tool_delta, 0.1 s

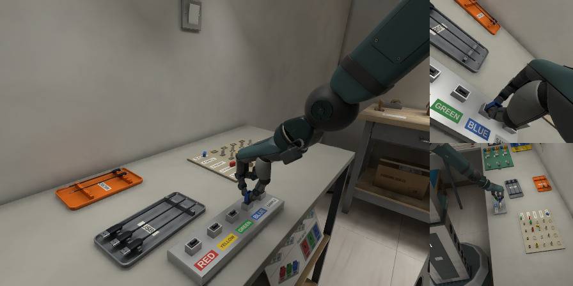R 86 272 443, -3 100 2, -70 -4 71, 0, tips 15 37 124, 16 57 125, 7 45 65. Base. Camera 328, 2 35 94, 100 -5 0

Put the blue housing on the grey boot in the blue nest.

R500500503500500500501t501506498i501494498m500500500 B500500500
